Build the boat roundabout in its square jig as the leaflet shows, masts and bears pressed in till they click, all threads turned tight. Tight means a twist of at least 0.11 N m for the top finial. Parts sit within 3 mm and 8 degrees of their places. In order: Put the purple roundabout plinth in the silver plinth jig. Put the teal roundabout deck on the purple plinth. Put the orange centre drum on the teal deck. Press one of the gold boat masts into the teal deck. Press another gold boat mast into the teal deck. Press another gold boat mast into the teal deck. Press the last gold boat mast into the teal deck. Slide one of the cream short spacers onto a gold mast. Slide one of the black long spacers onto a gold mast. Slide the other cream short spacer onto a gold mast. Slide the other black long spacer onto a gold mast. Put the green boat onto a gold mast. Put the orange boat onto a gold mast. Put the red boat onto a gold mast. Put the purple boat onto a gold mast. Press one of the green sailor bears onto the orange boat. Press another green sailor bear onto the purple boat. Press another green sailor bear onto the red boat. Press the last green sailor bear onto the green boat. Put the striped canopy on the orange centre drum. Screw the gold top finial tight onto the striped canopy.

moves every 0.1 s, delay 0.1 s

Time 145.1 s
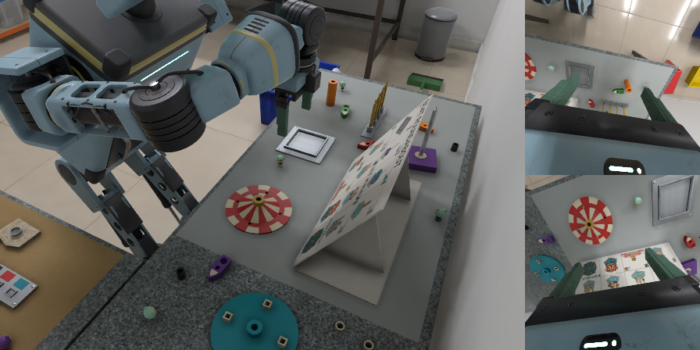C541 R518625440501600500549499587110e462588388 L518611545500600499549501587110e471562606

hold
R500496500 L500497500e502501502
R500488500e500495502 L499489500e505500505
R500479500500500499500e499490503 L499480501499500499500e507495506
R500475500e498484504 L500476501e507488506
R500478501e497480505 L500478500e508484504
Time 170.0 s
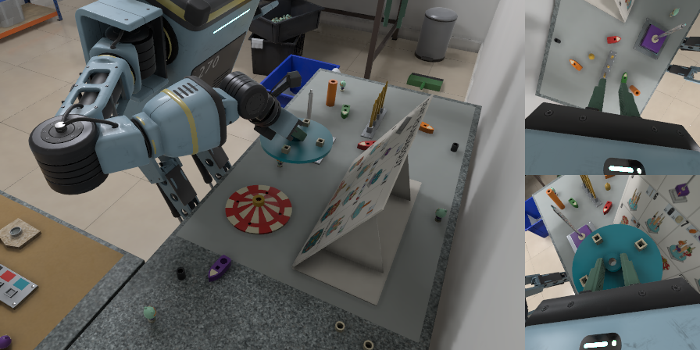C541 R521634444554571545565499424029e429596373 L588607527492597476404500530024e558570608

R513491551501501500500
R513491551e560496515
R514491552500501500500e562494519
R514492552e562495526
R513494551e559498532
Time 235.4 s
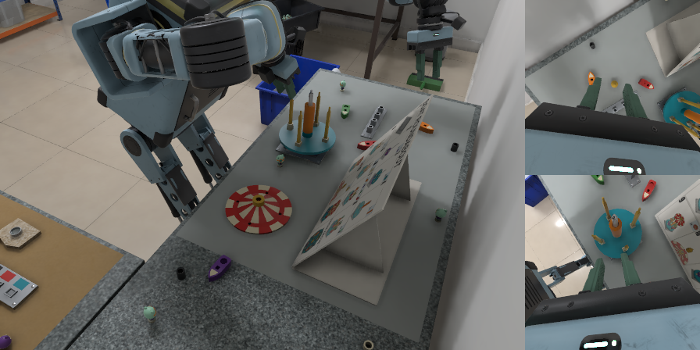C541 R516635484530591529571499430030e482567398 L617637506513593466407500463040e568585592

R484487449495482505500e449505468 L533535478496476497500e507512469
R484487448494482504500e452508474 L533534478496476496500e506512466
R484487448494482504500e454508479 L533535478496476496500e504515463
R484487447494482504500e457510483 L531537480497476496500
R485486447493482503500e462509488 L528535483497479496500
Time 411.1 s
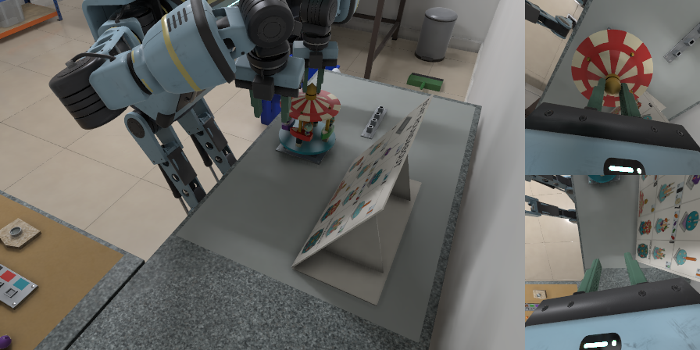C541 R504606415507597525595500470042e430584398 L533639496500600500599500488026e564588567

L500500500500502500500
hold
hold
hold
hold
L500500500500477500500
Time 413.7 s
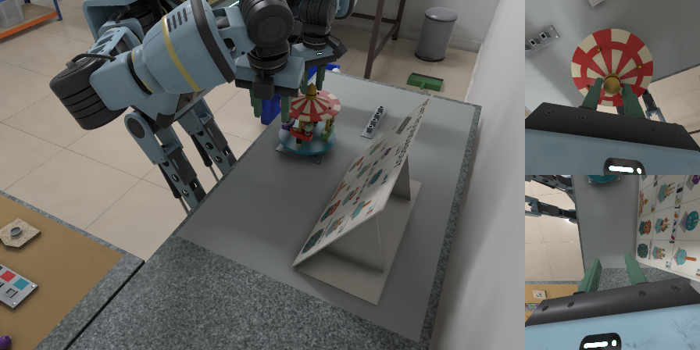C541 R504606415507597525595500470042e430584398 L532639496500600500414500448036e564579567

L499500500500444501500
L500500499500445501500e498491500
L501500500500445500500
L500499500500445500500
L499500500500445500500
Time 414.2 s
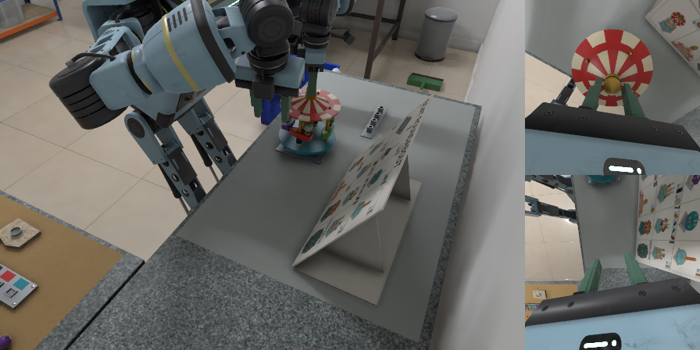C541 R505606415507597525595500470042e430584398 L532639496500600500500500400036e562574567

L500500500500445500500
L500500500500448500500e497490499
L500500500500467500500
L500500500500488500500
hold
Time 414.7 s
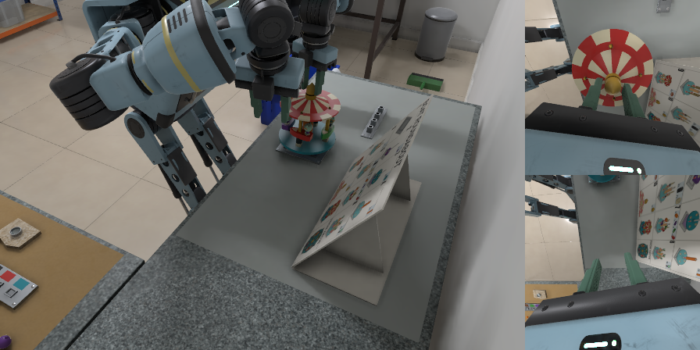C541 R504606415507597525595500470042e430584398 L532639496500600500572500431036e561570567

hold
L500500500500500500464
hold
hold
hold
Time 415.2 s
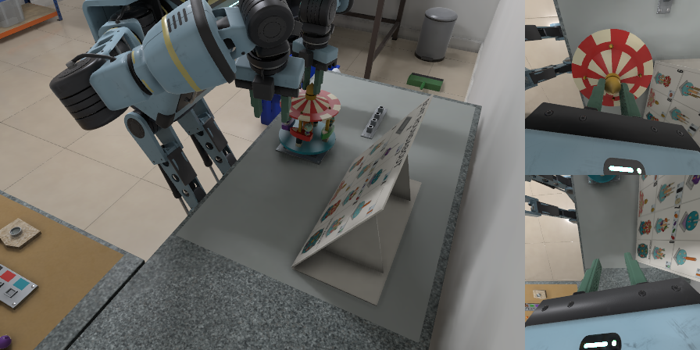C541 R504606415507597525595500470042e430584398 L532639496500600500572500431026e561570567

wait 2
L500500500500523500500
L500500500500546500500
L500500500500555500500
L500500500500555500500
L500500500500555500500
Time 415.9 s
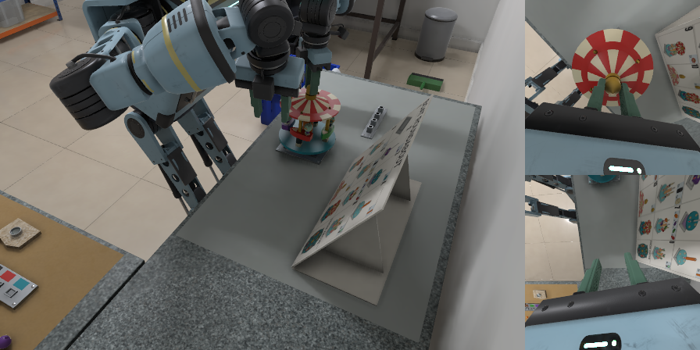C541 R504606415507597525595500470042e430584398 L532639496500600500517500401026e562573567

L500500500500556500500e501505500
L500500499500556500500
L500500499500555499500
L500500500500555499500
L500500499500556500500
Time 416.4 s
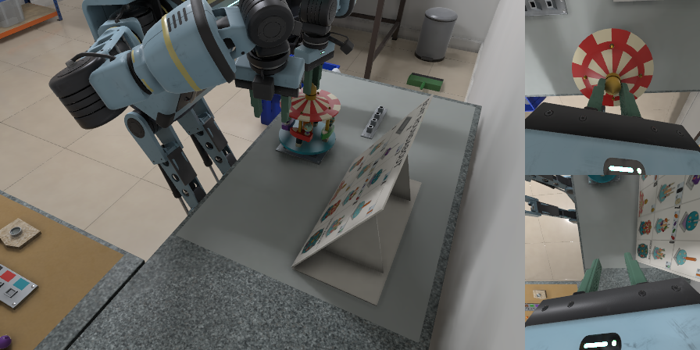C541 R504606415507597525595500470042e430584398 L532639496500600500425500434026e563577567

L500500500500556500500
L500501500499556500500
L500501500500555500500
L499501500500555500500e500503499
L499501499500556500500
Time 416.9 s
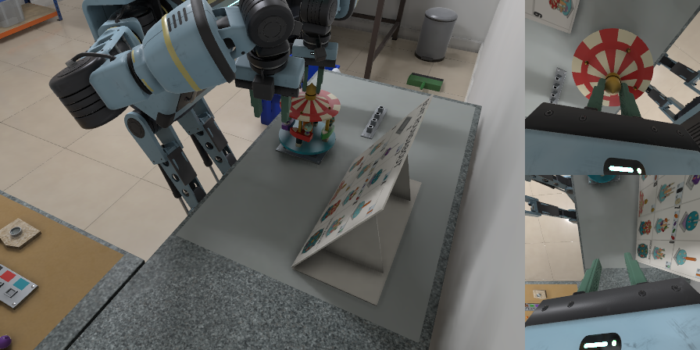C541 R505606415507597525595500470042e430584398 L533639496500600500405500531026e564582567

L499501499500556500500
L499501500500556500500
L499501500500555500500
L500501500499555500500
L500501499500556500500
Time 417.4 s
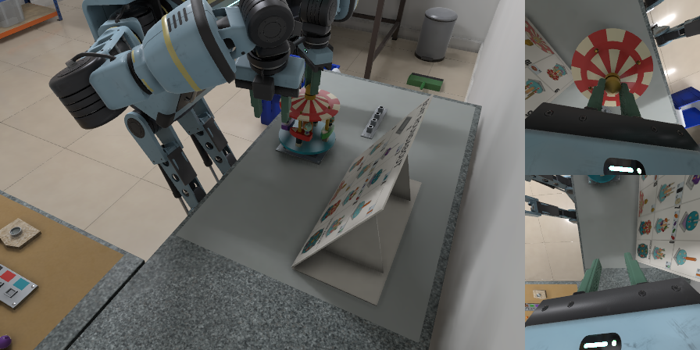C541 R505606415507597525595500470042e430584398 L532639496500600500477500597026e564584567

L499501499500556500500e500502499
L499501499499556500500
L499501500499556500500
L499501500499555500500
L499501499500555500500
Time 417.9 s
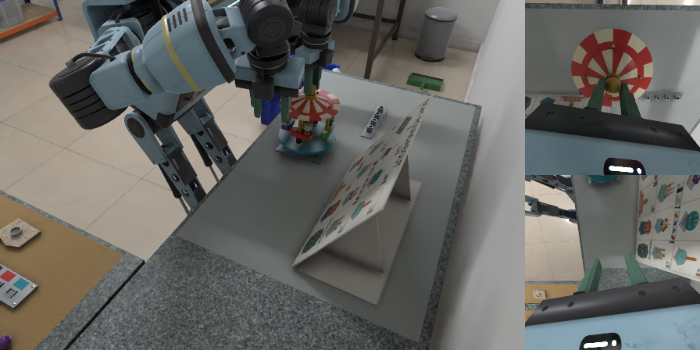C541 R504606415507597525595500470042e430584398 L532639497500600500572500569026e564586567

L499501499500556500500
L500501500500556500500
L499501500500552501500
L499501500500532501500
L499501500500512500510
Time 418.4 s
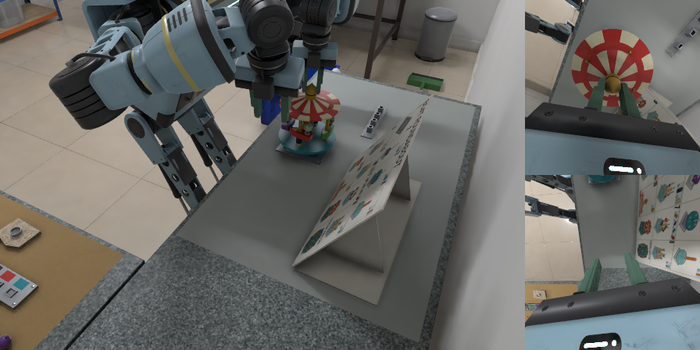C541 R504606415507597525595500470042e430584398 L532639496500600500598500480026e564589566

Le500497500
hold
hold
hold
hold
L501499500499477500500
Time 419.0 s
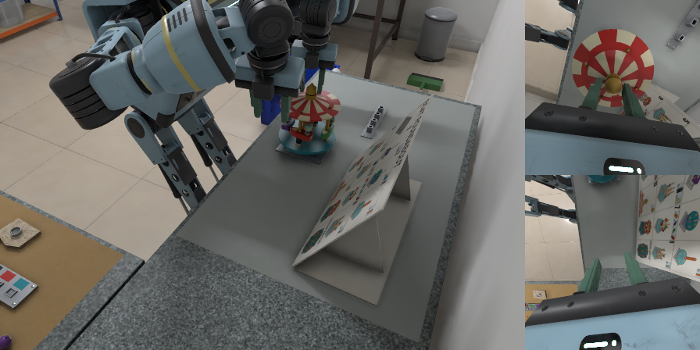C541 R504606415507597525595500470042e430584398 L532639496500600500597500476036e564588566

L501499500499454500500
L500500500500445500500
L500500500500445501500e500495501
L500500500500445501500
L500500500500444500500
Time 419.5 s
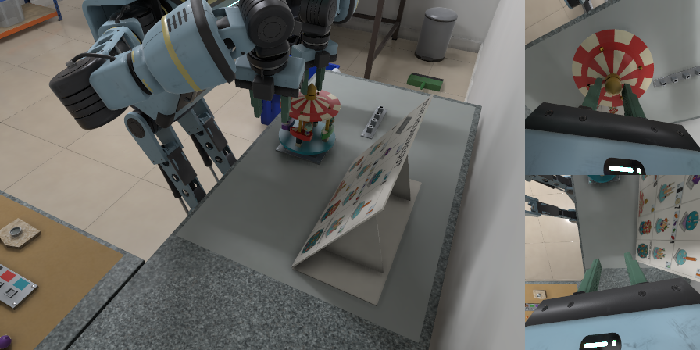C541 R504606415507597525595500470042e430584398 L532639496500600500583500556036e564587567

L500500500500444500500
L500499500500445500500e500494501
L500499500500445500500
L500500500500445500500
L500500500500445500500
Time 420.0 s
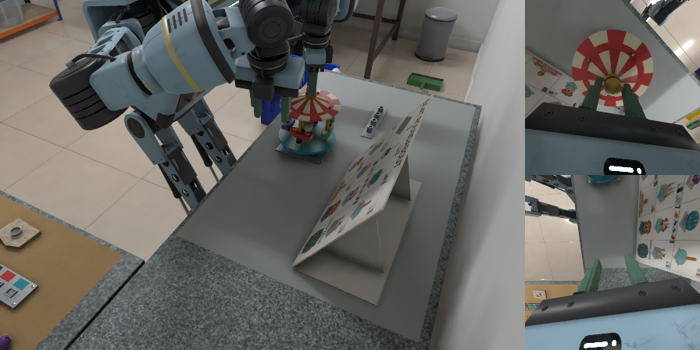C541 R504606415507597525595500470042e430584398 L532639496500600500495500600036e564585567

L501500500499444500500e500493503
L500500500499444500500
L500500500500445500500
L500500500500445501500
L500499500500445500500
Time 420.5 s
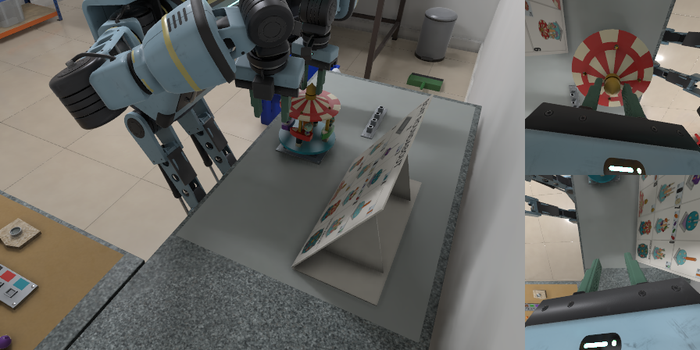C541 R504606415507597525595500470042e430584398 L533639496500600500412500547036e564582567

L500500501500445500500e499491501
L500500500500444500500
L501499500500444500500
L500499500500445500500
L500500500500445500500
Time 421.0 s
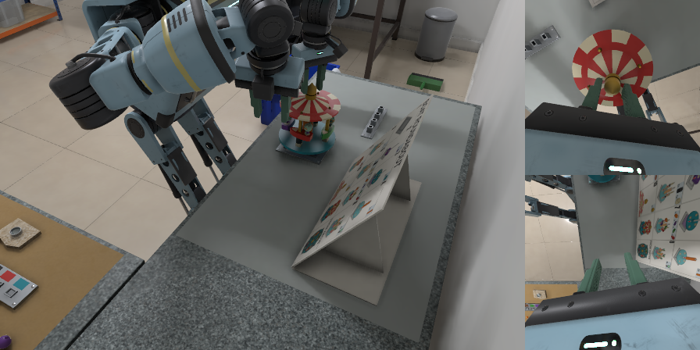C541 R504606415507597525595500470042e430584398 L533639496500600500414500449036e563579567

L500500500500445500500e498491500
L500500500500444500500
L500499500499444500500
L500501500500445500500
L500500500500445500500e497489499
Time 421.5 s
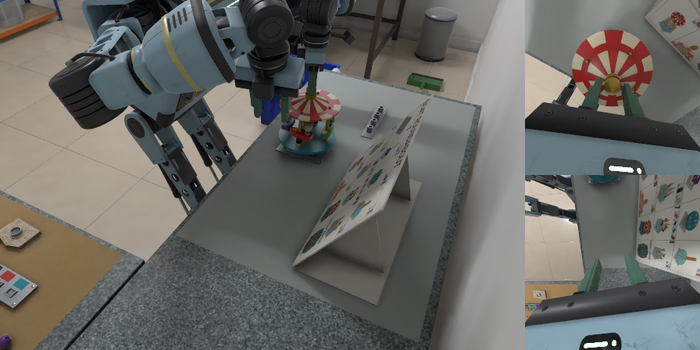C541 R504606415507597525595500470042e430584398 L533639497500600500499500400036e563575567

L500499500500445500500
L500499500500448500500
L500500500500467501500
L500500500500488500500
hold
